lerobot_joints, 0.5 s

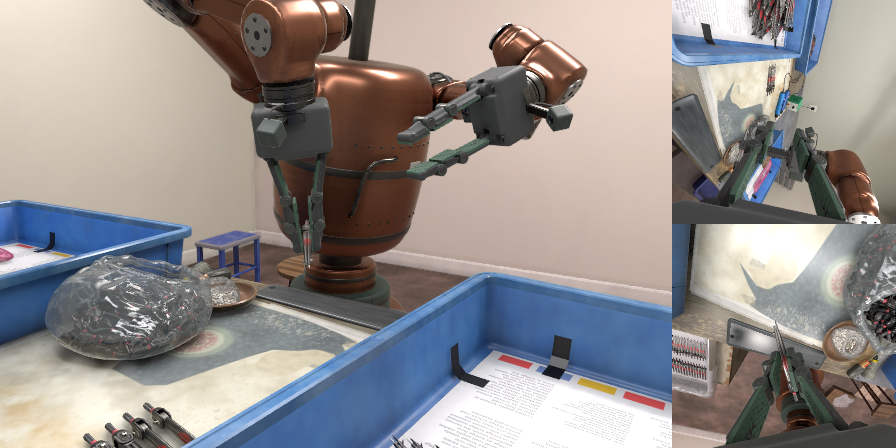R joints -48 132 46 89 133 -75 45, 561 -483 122, -11 20 -97, -56 -82 -10, 12. L joints 96 5 -47 53 107 -49 48, 683 -391 242, -6 -93 -37, -3 -37 93, 36. Torso joints 235. Camera 1136 -856 289, -79 58 -21, 59 81 1
{"right_j1.pos": -47.8, "right_j2.pos": 131.7, "right_j3.pos": 46.1, "right_j4.pos": 89.0, "right_j5.pos": 133.2, "right_j6.pos": -74.9, "right_j7.pos": 45.0, "right_grip.pos": 9, "left_j1.pos": 96.5, "left_j2.pos": 4.6, "left_j3.pos": -47.2, "left_j4.pos": 53.4, "left_j5.pos": 106.7, "left_j6.pos": -49.2, "left_j7.pos": 48.1, "left_grip.pos": 26, "t1.pos": 235.4}

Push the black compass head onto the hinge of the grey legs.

{"right_j1.pos": -48.5, "right_j2.pos": 132.2, "right_j3.pos": 47.6, "right_j4.pos": 97.0, "right_j5.pos": 125.9, "right_j6.pos": -70.8, "right_j7.pos": 30.2, "right_grip.pos": 0, "left_j1.pos": 96.5, "left_j2.pos": 4.7, "left_j3.pos": -47.2, "left_j4.pos": 53.4, "left_j5.pos": 106.7, "left_j6.pos": -49.2, "left_j7.pos": 48.2, "left_grip.pos": 26, "t1.pos": 235.0}
